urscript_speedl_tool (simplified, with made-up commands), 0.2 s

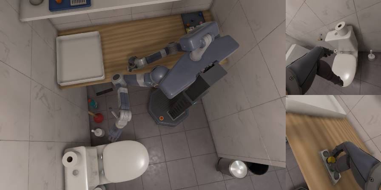R -87 1344 678, 0 100 0, -66 0 75, 19, tips 15 30 124, 23 63 125, 6 64 126, -10 43 56, -22 42 51. L -191 1191 90, 0 100 0, 65 0 76, 96, tips 15 12 123, 21 -106 124, 4 -106 125, -13 -107 122, -28 -104 102. Base. Camera 2205, 0 96 29, 100 0 0

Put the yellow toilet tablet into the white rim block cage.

right: speedl(in_tool([0.001, 0.002, 0.035, 0.00, 0.00, 0.00]), a=5)
right: rq_move(244)
right: set_thumb([0.000, 0.000, 0.000])
right: set_index([0.000, 0.000, 0.000])
right: set_middle([0.000, 0.000, 0.000])
right: set_ring([0.000, 0.000, 0.000])
right: set_little([0.000, 0.000, 0.000])
left: speedl(in_tool([0.000, 0.000, 0.000, 0.00, 0.00, 0.00]), a=5)
left: rq_move(0)
left: set_thumb([0.000, 0.000, 0.000])
left: set_index([0.000, 0.000, 0.000])
left: set_middle([0.000, 0.000, 0.000])
left: set_ring([0.000, 0.000, 0.000])
left: set_little([0.000, 0.000, 0.000])
set_base([0.000, 0.000, 0.00])
